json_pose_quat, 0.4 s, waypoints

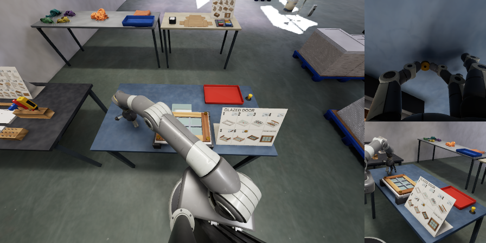R 448 641 848, -1 -1 -100, 73 68 -1, 18, tips 0 -22 175, 30 95 176, 0 19 178, -30 95 177. Base. Head 11 57. Camera 9 171 1680, 53 10 -84, 19 -98 0
{"arm": {"position": [0.448, 0.641, 0.848], "rotation": [0.003, -0.399, -0.917, 0.004], "gripper": 0.018, "thumb": [0.000, -0.022, 0.175], "index": [0.030, 0.095, 0.176], "middle": [0.000, 0.019, 0.178], "ring": [-0.030, 0.095, 0.177]}, "base": [0.000, 0.000, 0.000], "head": [0.195, 0.996]}

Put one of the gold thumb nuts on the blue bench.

{"arm": {"position": [0.449, 0.640, 0.823], "rotation": [0.003, -0.396, -0.918, 0.000], "gripper": 0.003, "thumb": [0.000, -0.009, 0.170], "middle": [0.000, -0.003, 0.169], "ring": [-0.030, 0.096, 0.176]}, "head": [0.193, 0.996]}
